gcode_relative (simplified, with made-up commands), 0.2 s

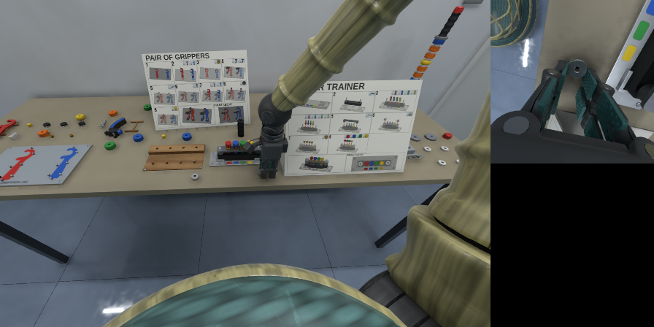R 528 -227 20, 0 0 -100, 97 -25 0, 24. Base. Head -17 46. Camera 127 -24 511, 66 -20 -72, -29 -96 0

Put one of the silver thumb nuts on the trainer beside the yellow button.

G91 G1 X0.4 Y0.6 Z1.7 A0.0 B0.0 C0.0 S20.9
